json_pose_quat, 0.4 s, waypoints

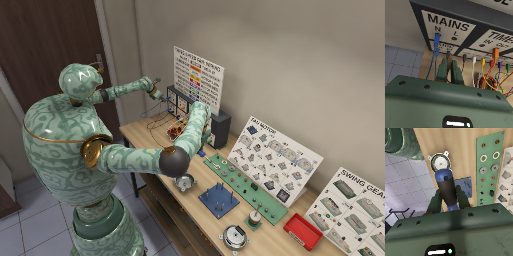R 449 -340 261, -1 0 -100, 100 0 -1, 33. L 659 276 171, 64 -3 -77, -2 -100 1, 11. Base. Camera -36 -871 932, 52 61 -60, 78 -62 4
{"right": {"position": [0.449, -0.340, 0.261], "rotation": [0.004, -0.708, -0.707, 0.001], "gripper": 0.033}, "left": {"position": [0.659, 0.276, 0.171], "rotation": [0.011, 0.940, -0.009, 0.341], "gripper": 0.011}, "base": [0.000, 0.000, 0.000]}

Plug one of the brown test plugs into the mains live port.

{"right": {"gripper": 0.001}, "left": {"position": [0.680, 0.277, 0.170], "rotation": [0.010, 0.939, -0.005, 0.345], "gripper": 0.000}}
